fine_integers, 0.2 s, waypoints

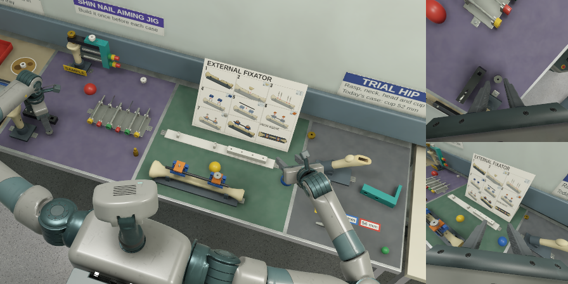R 585 -350 231, 67 37 -64, 48 -88 -1, 58. L 538 608 64, 0 0 -100, -71 -70 0, 39. Base. Camera -350 -272 1635, 54 12 -83, 29 -95 6
58503,-35006,23059,-25855,-6558,-12065,5814,53832,60796,6412,28959,-12109,-12,3891,0,0,0

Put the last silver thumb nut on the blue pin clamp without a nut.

58501,-35027,23053,-25855,-6558,-12064,5814,53810,60660,5405,28957,-12105,-13,3891,-3,8,-3
